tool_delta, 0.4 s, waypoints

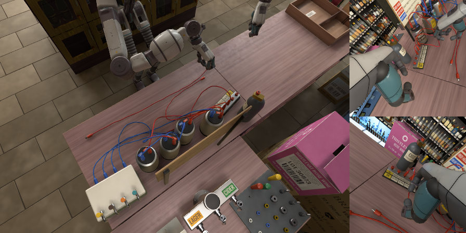R 234 1000 789, 6 99 -11, 66 -12 -74, 11, tips 24 36 134, 26 80 135, 9 54 93. L 495 862 943, 0 100 0, 11 0 99, 11, tips 24 -36 133, 26 -80 135, 9 -55 93. Base. Camera 1184, 4 91 40, 100 -4 0

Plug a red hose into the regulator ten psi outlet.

R495471567511519513500t500500500i500500500m499501500 L500500500500500500499t500500500i500500500m499500499
